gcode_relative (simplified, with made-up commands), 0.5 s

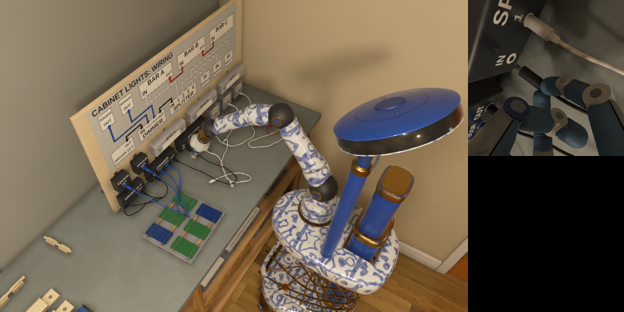R 682 64 48, 48 1 -88, -88 -2 -48, 12, tips 0 28 103, 7 -1 143, -7 -1 143. Base. Camera -148 904 1360, 38 -53 -76, -82 -57 0

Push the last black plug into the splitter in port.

G91 G1 X11.1 Y0.3 Z-1.4 A-0.2 B4.9 C0.5 S14.3
